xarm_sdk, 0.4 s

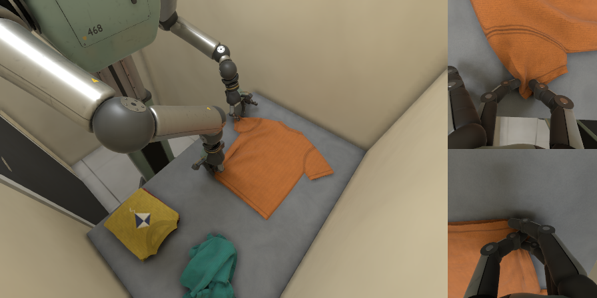R 368 56 20, 0 -1 -100, -100 -1 0, 0, tips 0 0 140, 23 -13 139, 0 14 148, -23 0 141. L 263 358 19, 35 -1 -94, 0 -100 1, 12, tips 0 20 146, 23 -102 130, 0 -10 147, -23 -102 130. Base. Camera 692 -236 785, -39 42 -82, 75 66 -2
right.set_servo_cartesian([368.2, 56.1, 19.8, 180.0, -0.3, -89.6])
right.set_gripper_position(0)
right.move_thumb(0.0, -0.2, 140.1)
right.move_index(23.0, -13.1, 138.8)
right.move_middle(0.0, 13.8, 147.9)
right.move_ring(-23.0, -0.2, 140.7)
left.set_servo_cartesian([263.0, 357.7, 19.0, 179.2, -20.7, 0.2])
left.set_gripper_position(83)
left.move_thumb(0.0, 19.9, 145.6)
left.move_index(23.0, -102.3, 129.5)
left.move_middle(0.0, -10.1, 147.1)
left.move_ring(-23.0, -102.3, 129.5)
base.move(0.0, 0.0, 0.0)

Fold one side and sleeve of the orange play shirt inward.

right.set_servo_cartesian([366.0, 55.5, 16.8, 179.8, -0.5, -89.5])
right.move_thumb(0.0, 19.0, 126.6)
right.move_index(23.0, -13.3, 138.8)
right.move_middle(0.0, -11.5, 137.7)
right.move_ring(-23.0, -1.8, 140.1)
left.set_servo_cartesian([261.8, 359.5, 16.1, 179.7, -20.4, 0.1])
left.set_gripper_position(26)
left.move_thumb(0.0, 19.9, 144.8)
left.move_index(23.0, -101.9, 130.2)
left.move_middle(0.0, -1.0, 147.0)
left.move_ring(-23.0, -101.9, 130.2)
base.move(-0.2, 0.0, 0.0)
